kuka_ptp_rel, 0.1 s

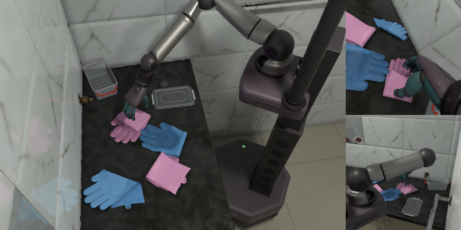R joints 16 80 59 87 -63 26 -19, 537 288 961, -2 -3 -100, 28 96 -4, 75, tips 15 2 125, 21 91 126, 4 91 125, -13 92 121, -27 90 109. Torso joints 870. Camera 26 1039 2129, 25 -54 -80, -91 -41 -1

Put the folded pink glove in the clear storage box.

PTP_REL {A1 0.75, A2 2.18, A3 1.38, A4 -1.96, A5 1.00, A6 1.79, A7 -4.69}
GRIP(74.4)
